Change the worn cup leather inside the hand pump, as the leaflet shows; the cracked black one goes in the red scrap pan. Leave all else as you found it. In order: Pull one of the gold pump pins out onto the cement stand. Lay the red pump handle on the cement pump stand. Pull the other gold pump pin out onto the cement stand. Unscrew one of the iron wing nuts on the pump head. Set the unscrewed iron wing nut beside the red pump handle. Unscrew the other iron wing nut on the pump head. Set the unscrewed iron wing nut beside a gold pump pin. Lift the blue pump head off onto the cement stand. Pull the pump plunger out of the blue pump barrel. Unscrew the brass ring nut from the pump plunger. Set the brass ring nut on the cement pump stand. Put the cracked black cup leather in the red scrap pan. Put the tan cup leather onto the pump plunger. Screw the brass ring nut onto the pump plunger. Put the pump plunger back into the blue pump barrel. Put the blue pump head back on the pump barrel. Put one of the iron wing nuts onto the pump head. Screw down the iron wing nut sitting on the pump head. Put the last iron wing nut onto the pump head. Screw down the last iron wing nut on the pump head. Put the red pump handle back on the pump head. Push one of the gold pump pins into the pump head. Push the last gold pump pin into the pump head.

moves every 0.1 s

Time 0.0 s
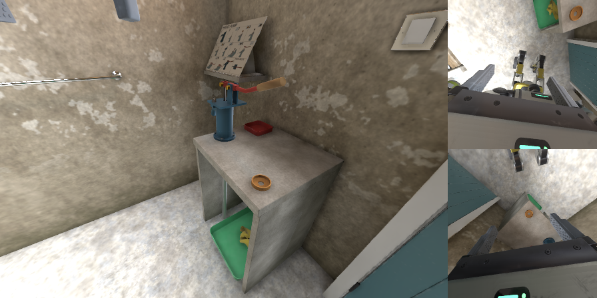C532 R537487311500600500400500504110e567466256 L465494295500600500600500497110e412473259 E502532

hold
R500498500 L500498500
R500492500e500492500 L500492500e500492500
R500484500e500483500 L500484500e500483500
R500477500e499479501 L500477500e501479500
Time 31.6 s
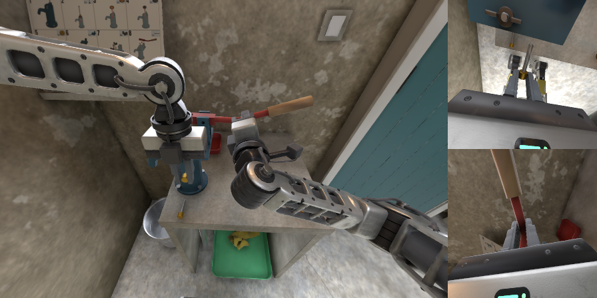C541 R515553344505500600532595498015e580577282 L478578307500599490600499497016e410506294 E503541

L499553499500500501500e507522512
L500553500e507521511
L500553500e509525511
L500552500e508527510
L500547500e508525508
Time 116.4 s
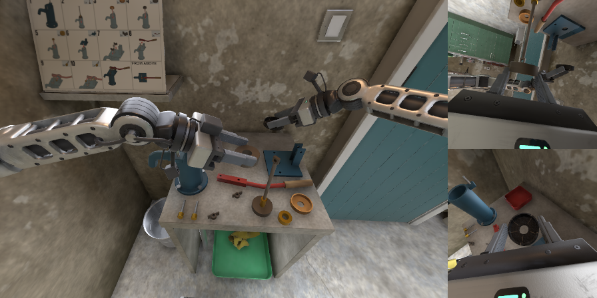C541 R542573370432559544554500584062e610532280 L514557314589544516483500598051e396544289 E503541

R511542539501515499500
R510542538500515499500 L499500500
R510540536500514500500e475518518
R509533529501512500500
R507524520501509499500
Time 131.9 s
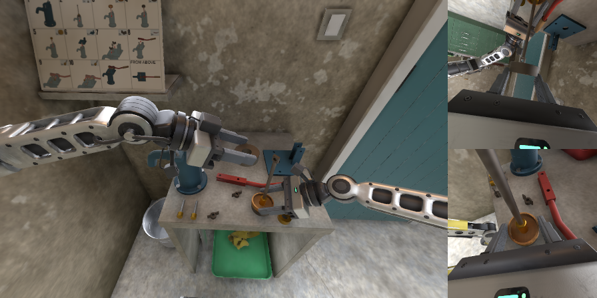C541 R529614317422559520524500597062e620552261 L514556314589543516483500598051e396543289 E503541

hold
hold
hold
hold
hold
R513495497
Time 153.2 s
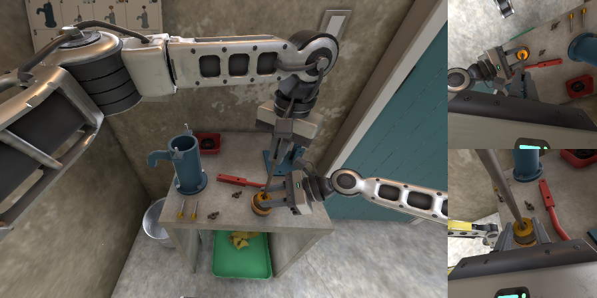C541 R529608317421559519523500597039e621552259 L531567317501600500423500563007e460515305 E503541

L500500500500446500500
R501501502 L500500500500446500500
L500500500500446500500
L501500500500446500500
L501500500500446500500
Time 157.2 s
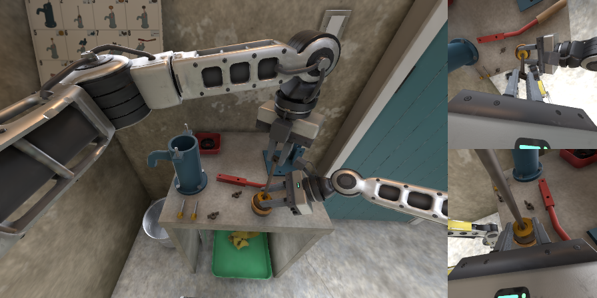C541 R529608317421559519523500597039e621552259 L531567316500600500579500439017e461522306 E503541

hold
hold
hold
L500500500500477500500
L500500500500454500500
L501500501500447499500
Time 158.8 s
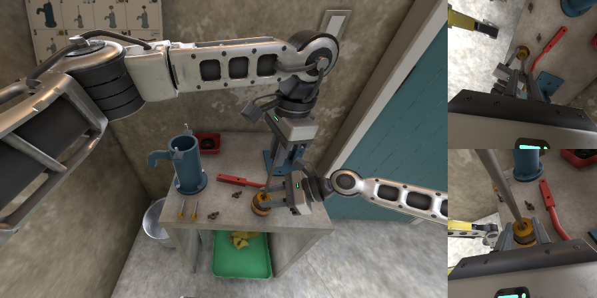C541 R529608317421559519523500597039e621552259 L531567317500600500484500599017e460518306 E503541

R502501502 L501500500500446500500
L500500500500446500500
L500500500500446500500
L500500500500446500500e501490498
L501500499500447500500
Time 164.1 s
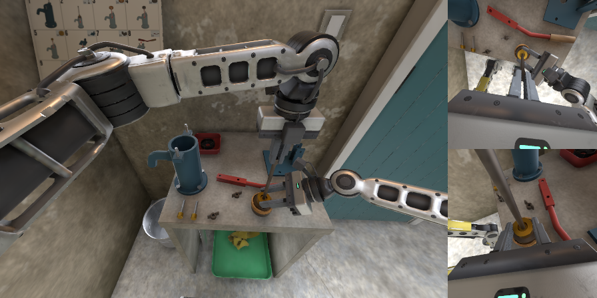C541 R529609317421559519523500597039e621552259 L531567316500600500600500509007e460521306 E503541

L501500500500446500500
L500500500500446500500
L500500501500446500500
R501501502 L500500501500446500500
L500500500500446500500
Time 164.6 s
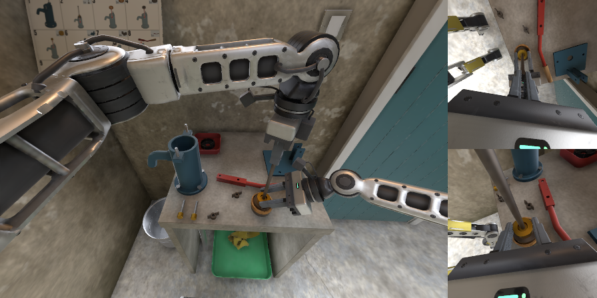C541 R529609317421559519523500597039e621552259 L531567317500600500554500584007e460519306 E503541

L500500500500446500500
L500500500500446500500
L500500500500446500500
L500500499500447500500
R501501501 L500500499500447500500
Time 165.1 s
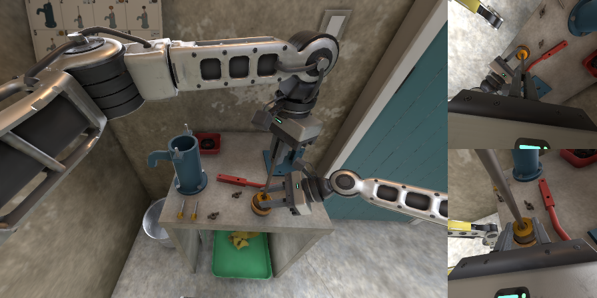C541 R529609317421558519523500597039e621553259 L531567317500600500447500585007e460517306 E503541

L501500499500446500500
L501500500500446500500
L501500500501446500500
L500500500501446500500
R501501502 L500500500500446500500
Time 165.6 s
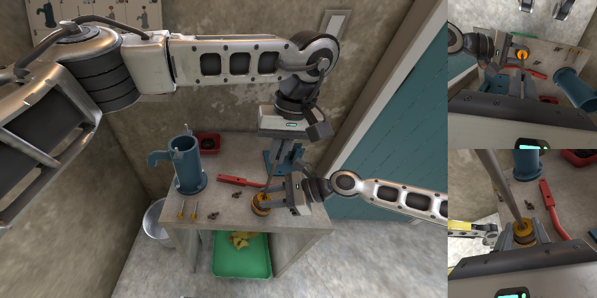C541 R529609317421558519523500597039e621553259 L531567317500600500400500499007e460514305 E503541

L501500500500446500500
L501500500500446500500
L501500500500446500500
L500500500500446500500
L500500500500450500500
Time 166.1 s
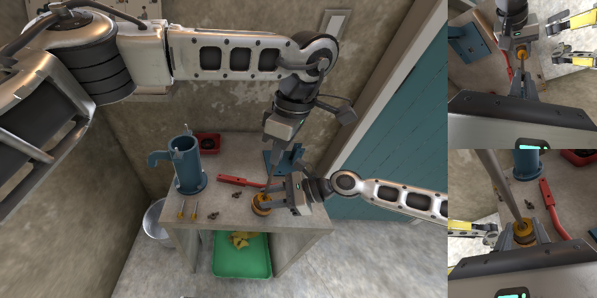C541 R529609317421559519523500597039e621553259 L531567317500600500440500420007e460511304 E503541

R500501502 L500500500500469501500
L501500500500489501500
hold
L500500501
hold
hold
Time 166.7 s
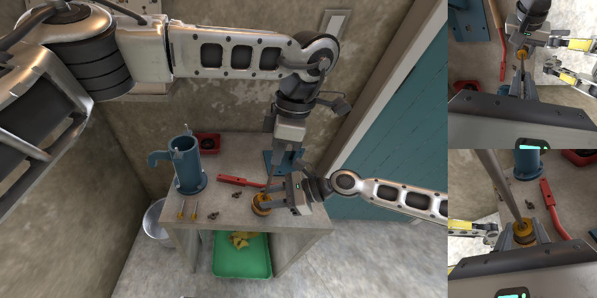C541 R529609317421559518522500597039e621553259 L531567316500600500473500404007e461509304 E503541

R500501503500502500519
hold
hold
R500500499
hold
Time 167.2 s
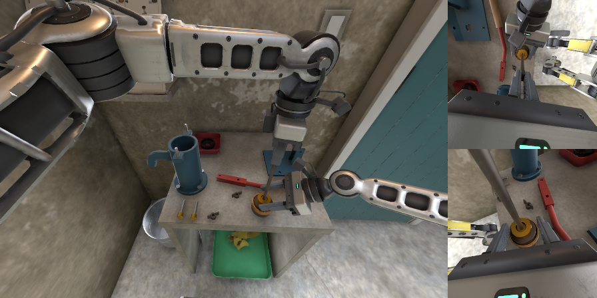C541 R529609317421559519524500597058e621553259 L531567316500600499474499403007e461509304 E503541

hold
hold
R515496497
R531491495
R539482502
R539474512 L500498500
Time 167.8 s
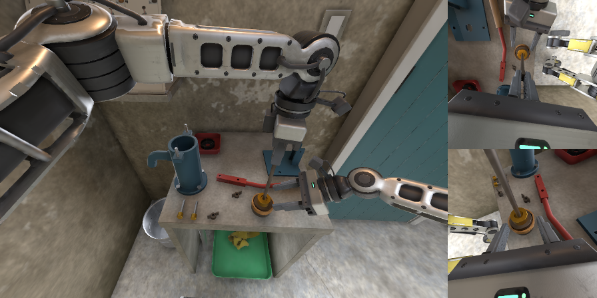C541 R541605317421559519524500597058e625549252 L531567317500600500474500403007e460509304 E503541

R537469520 L500484500
R535468524500499499503 L500467500
R533469527500499497500 L501451500
R531473530499499494500e496490517 L499441500
R525483531498498489500 L493440503501498499500
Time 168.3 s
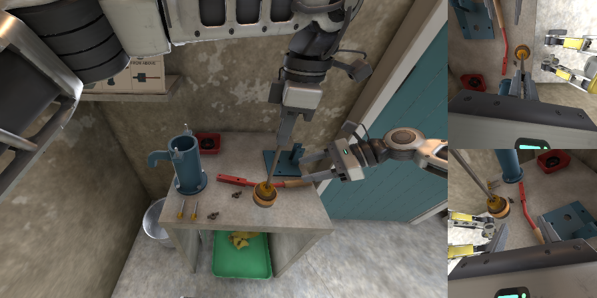C541 R558590329423561518523500597061e625543254 L531553316499600499474499403007e462501300 E503541

R517494530498497484500 L484446507501496499500e491475489
R511503528498496482500 L472455513501494499500e481474489
R508507526498496481500 L463462517501493500500e475473488
R507508524498497481500 L458466519501492500500e473477489
R507507523498497481500 L457468519500491500500e475480488
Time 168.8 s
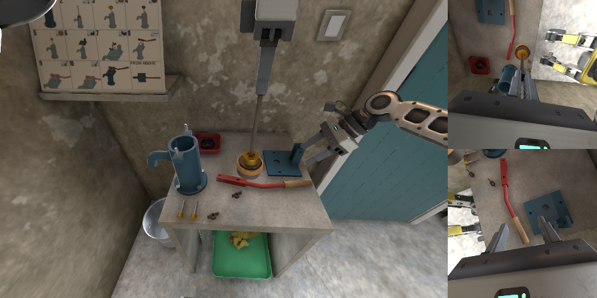C541 R567589346447584510515498599061e617540271 L515526324500600500485500401007e452488294 E503541

R507507523498496482500 L457471519500492500500e476483488
R507506524498496482500 L455473519501493500500e476490492
R508506524498497481500 L453480520501495500500e474497496
R508506524498497482500 L451487521500497500500e473502498
R507506523498496483500 L450492521e474504499
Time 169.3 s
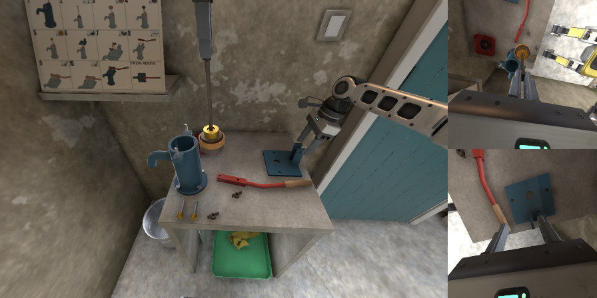C541 R571593359479598503508499600061e601536288 L489515335500600500496500400007e438484291 E503541

R507505521498497484500 L451496520e475505499
R505503516499498487500 L458503517e477506499
R503501510499498492500 L467509513e479508499
R502500505500499496500 L483513506e485508501
L496515501e490506501
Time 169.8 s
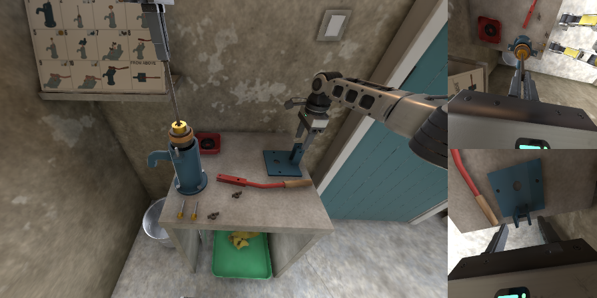C541 R574594367499600500503501600061e588534296 L469518343500600500497500400007e425488291 E503541

R501500499 L502515499e493505501
L501512499e495505501
L500506499e497503500
Le500500499
hold
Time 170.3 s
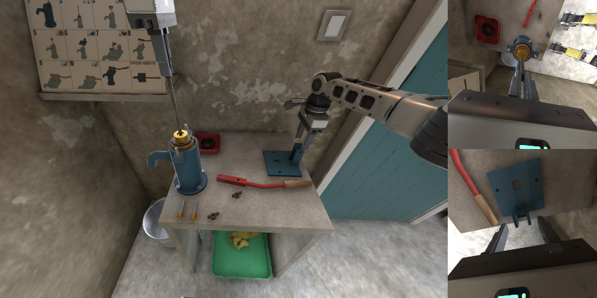C541 R574595367499600500503500600061e588534296 L469526343500600500497500400007e423490292 E503541

hold
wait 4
L500496498
hold
hold
hold
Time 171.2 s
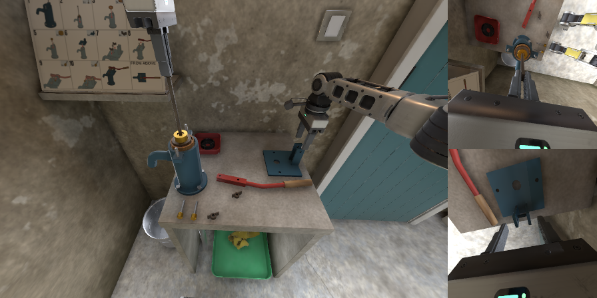C541 R574594367499600500503500600061e588534296 L469526343500600500497500400007e423490292 E503541

R500512499 L501509500
R500524499 L501523500
R500531500500499500500 L500534500
R499531500 L499537499
R500527500 L500537498
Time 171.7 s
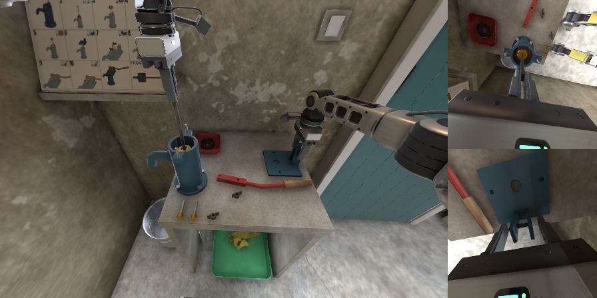C541 R573608367499600500502500600061e586541296 L469543343500600500497500400007e418496293 E503541

R500520500 L500534499
R500510499 L500526499
L500517499
L500507499
hold
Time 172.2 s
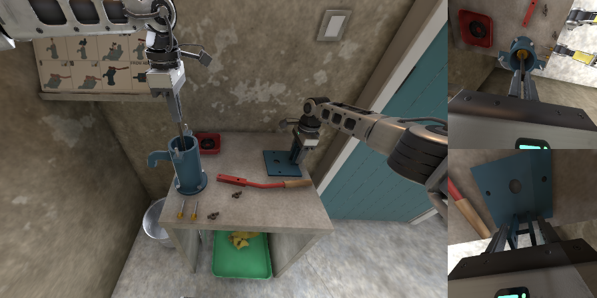C541 R573612367499600500502500600061e585543297 L469555343500600500497500400007e415501295 E503541

R501499500500500500460
R500500500500500500460
R500500500500500500460
R499500500500500500490
R499500500500500500490
R499500500500500500490
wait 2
L500501500500500500521
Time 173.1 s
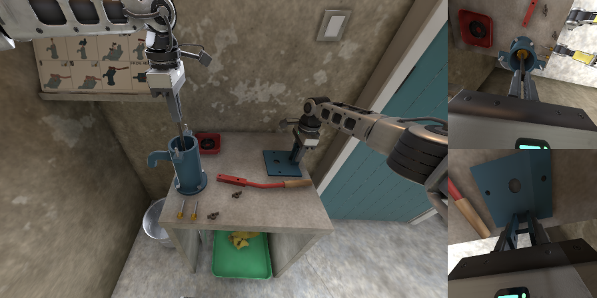C541 R574612367499600500503500600038e584543297 L469555343500600500497500400007e415501295 E503541

hold
hold
hold
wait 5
L499501501
hold
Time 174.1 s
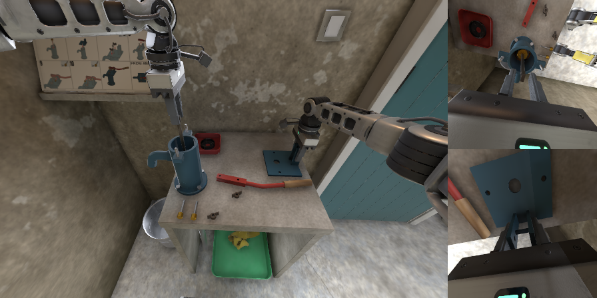C541 R574612367499600500503500600038e584544297 L469555343500600500497500400028e415501295 E503541

hold
hold
R499484500 L500489500
R498466500 L500479498
R494450499e511473498 L497477490500505500500e497488492
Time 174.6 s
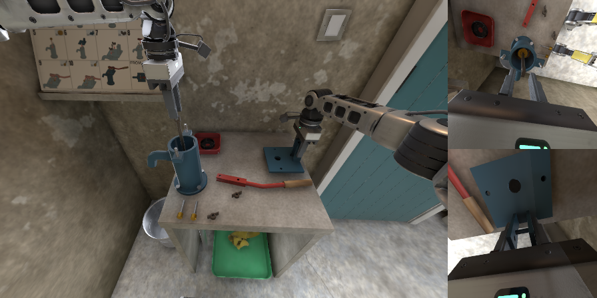C541 R573604366501600500503500600038e586541296 L469550343500600500496500400028e416500294 E503541

R487443496 L494482483500511500500
R478445493 L491490479500514500500
R472449491 L491496476500515500500
R470452490 L491498475500516500500
R470453490 L491498475500516500500
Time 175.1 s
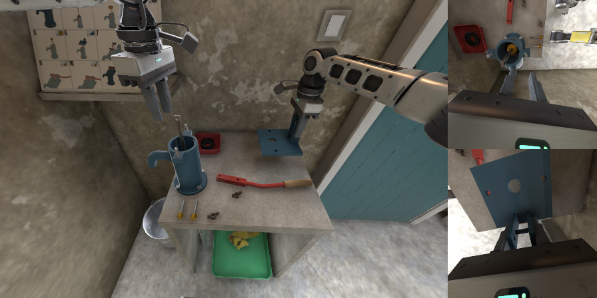C541 R562579363501600500503500600038e588527296 L465546332500600500471500404028e407497288 E503541

R469453490e493477500 L491499475500515500500
R469453490e489476502 L492499477500514500500
R470453490e486478503 L493498482500511500500
R469454490e484478502 L495499488500512500500
R468456490500501501500e481477500 L498500494499526500500
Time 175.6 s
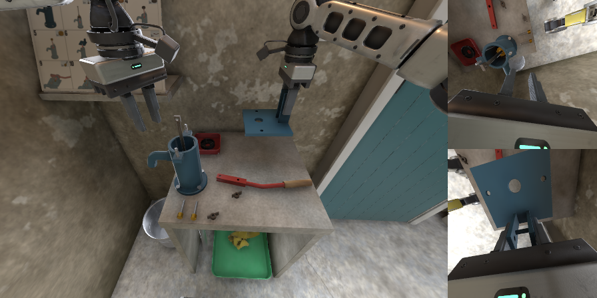C541 R543553356501600500503500600038e581515297 L461545321500600501443500418028e400499283 E503541

R466458488e479479500 L500500498499543500500
R462465485e479482500 L500500500500551500500
R457472482e479486500 L500500500500552500500
R453481480e479491500 L500500499500552500500
R453489479e478489500 L500500499500552500500
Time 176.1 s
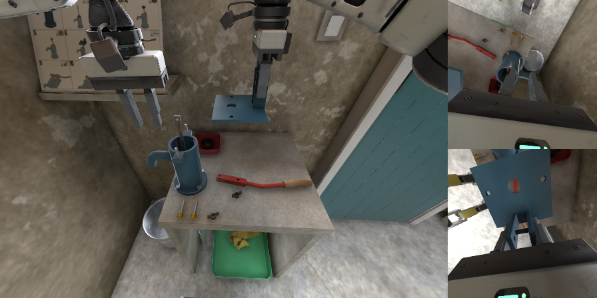C541 R523539348501600500504500600038e569506298 L461545321500600500400500490028e399503285 E503541

R461493481e482488498 L499500499500552500500
R471495485e487491498 L500499500500552500500
R484496493e493495498 L501500500500552500500
R495497498 L500500500500552500500
L500500499500552500500
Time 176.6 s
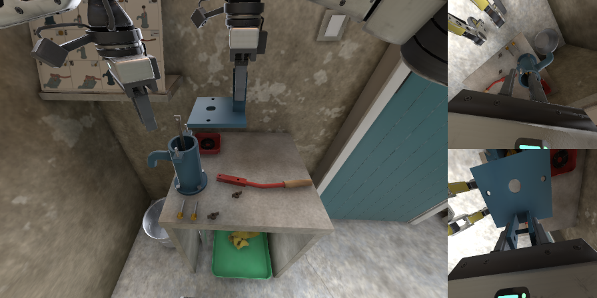C541 R509538342501600500503500600038e562502297 L461545321500600500446500584028e399507287 E503541

L500500499500552500500
L500500499500553500500e501503502
L501500499500550500500
L505504496500534500500
R500497500500500502500 L510509493500517500500
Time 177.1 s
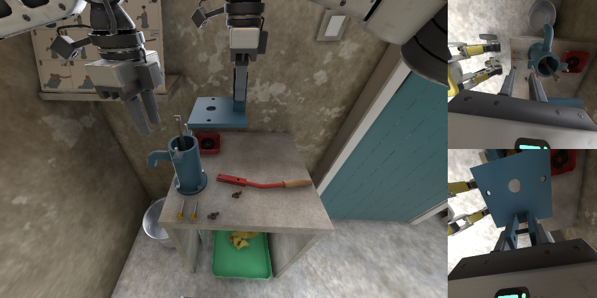C541 R510538342501600500503500600038e562502297 L462547320500600500524500597028e399510289 E503541

L516514489500512500500
L520518486500514500500
L521521485500516500500
L522521485500516500500
L523521484500516500500
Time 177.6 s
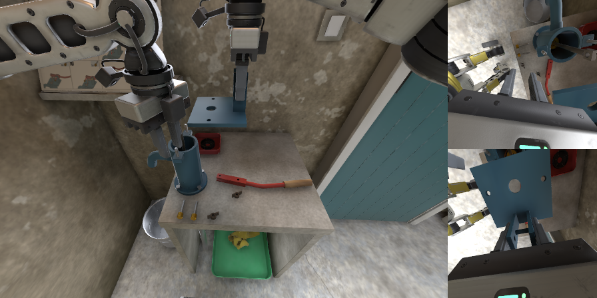C541 R510538342500600499503501600038e562502297 L474557312500600500550500586028e404513293 E503541

L522521484500516500500
L521520485500515500500
L519518486500514500500
L515514490500511500500
L510509493500507500500
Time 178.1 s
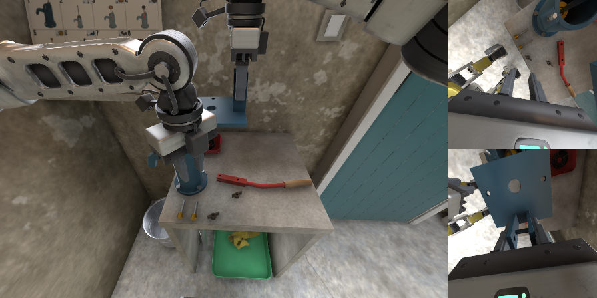C541 R510538342500600499503501600038e562502297 L483567306499600500570500572028e412517299 E503541

L505504497500503499500
L501501498
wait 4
R499496499
hold
hold
hold
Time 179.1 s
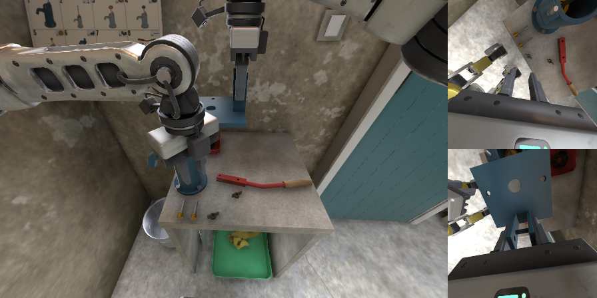C541 R509538342500600499503501600038e562502297 L484568305500600500571500570028e413518299 E503541

R488497499 L502512501500504500520
R475497499 L504526502500508500500e506511504
R462497500 L506539503500510500500e508518506
R458497501501500502500 L508548503500512500500e510524507
R461500501 L509552503500514500500e510526506
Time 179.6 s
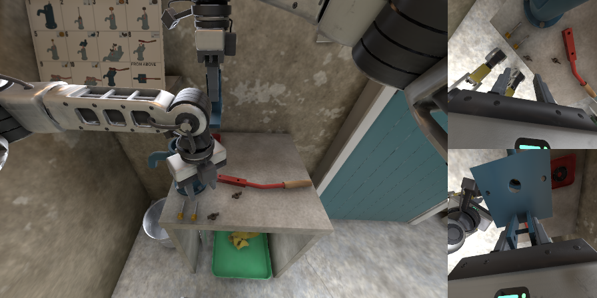C541 R495539342500600500504500600038e548503297 L487585306500600499581501558048e415527302 E503541

R469505500 L509552504500514500500e512526505
R483513500 L508551504500514500500
R495520500 L508547503501513500500
R501529500 L507537502501510500500
R501533500 L504525502500507500500
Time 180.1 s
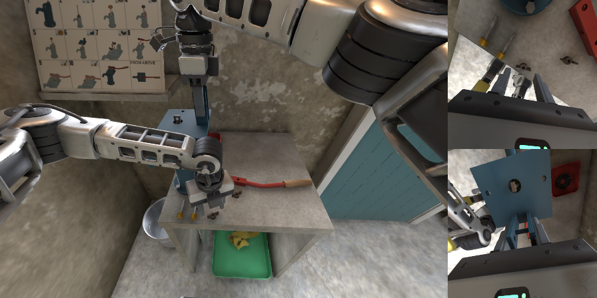C541 R486550342500600500504500600038e541508298 L492611308499600500593501535048e422539304 E503541

R500527499 L502512501
R500517499e505507504 L501503500
R500507499e502501502
Re500499500
hold
hold
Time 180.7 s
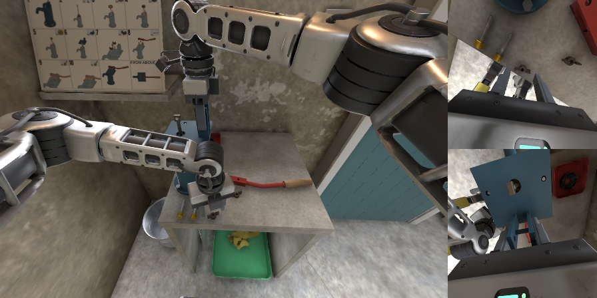C541 R486558342500600500504500600038e544512300 L492613308499600499594501534048e423541304 E503541

hold
hold
hold
L500499499
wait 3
R499503500 L500506499
R499510500 L500513499500498499500
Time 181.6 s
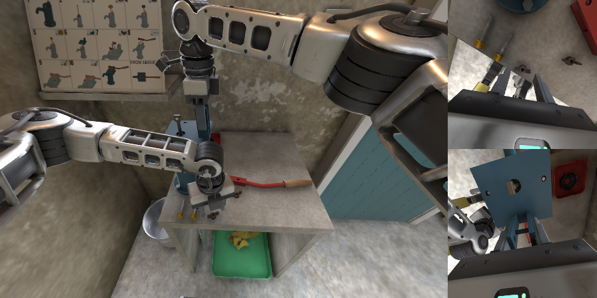C541 R486559342500600500504500600038e544512300 L492614308499600500594501534048e423541304 E503541

R500513500 L501515499500497499500
R500511499 L500513500
R500505499 L500508499500499500500
hold
hold
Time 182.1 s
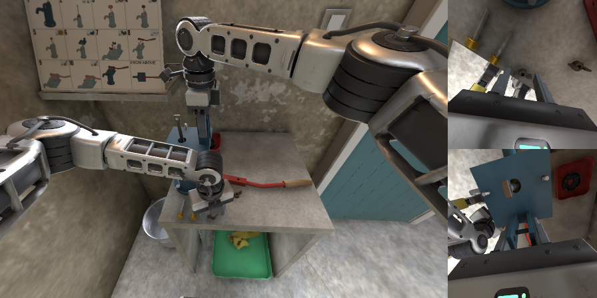C541 R486564342499600500504500600038e546515301 L492620308500600499593500537048e423545304 E503541

hold
hold
L500499500501500500460
L500499500501500500460
L500500500500500500461
hold
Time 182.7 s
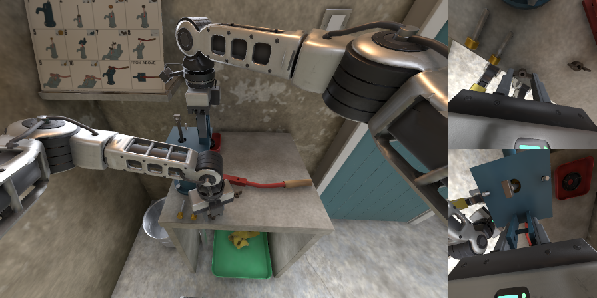C541 R486564342499600500504500600038e546515301 L492620308500600500593500537037e423545304 E503541

hold
hold
R499501500500500499522
hold
hold
hold
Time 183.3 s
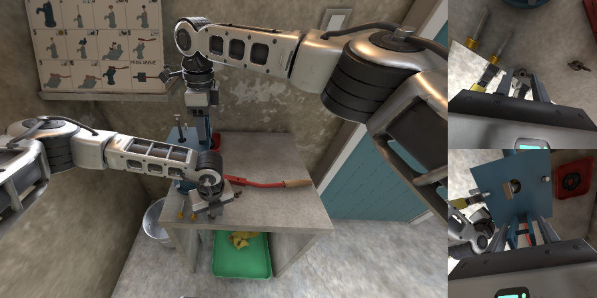C541 R486564342500600500504500600060e545515301 L492620308500600500593500537037e423545304 E503541

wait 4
R501501500
hold
hold
hold
R500484500
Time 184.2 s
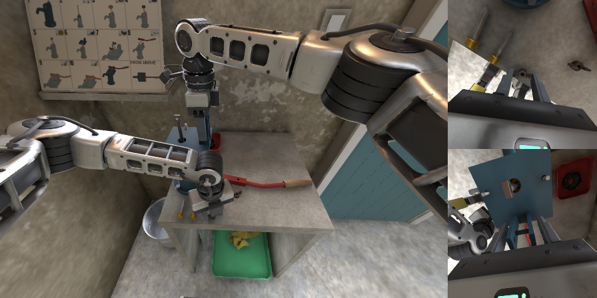C541 R486565342500600500504500600060e545516301 L492620308500600500593500537037e423545304 E503541

R501468500 L500498500
R505459500 L500489500
R514458499e506477494 L500477500
R531472497e529482498 L500465500
R546489496e548492501 L500456500
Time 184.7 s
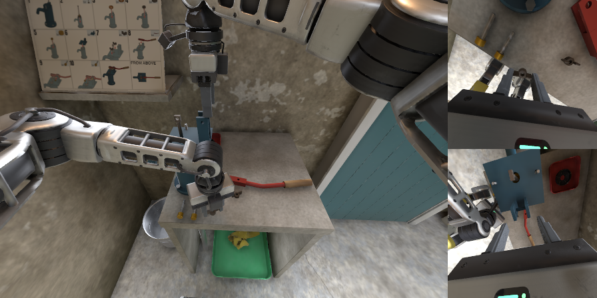C541 R494547342500600500504500600060e550506299 L492610308500600500593500537037e422540304 E503541

R553498496e554498499 L500452500
R553500495e552500495 L500451500
R552500494 L500451500
R552500495 L500451500
R553500496 L500451500
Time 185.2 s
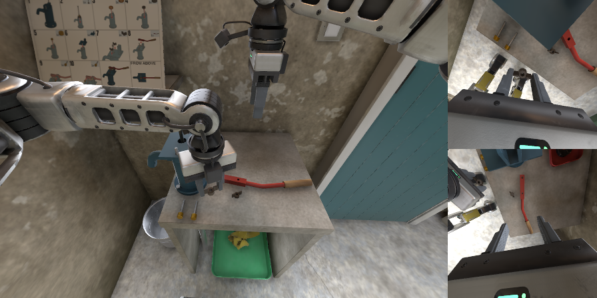C541 R520546339500600500504500600060e578507296 L492586308500600500593500537037e420526304 E503541

R552500496 L499452501
R550500495 L493456506500502501500
R547500495e532502482 L485462513500504501500
R535500497 L475477522500507500500
R522500498 L467492530500510500500
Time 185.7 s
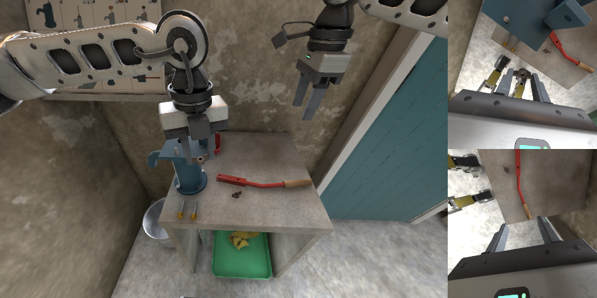C541 R548546337499600500504500600060e597509287 L486561314500600500595500531037e415517301 E503541

R510500500 L463499533500511500500e476504489
R503500500 L465501531500510500500e478504489
L472505523500508500500e486506493
R500500500 L482509515500505500500e492505496
L491510508500503501500e497505499
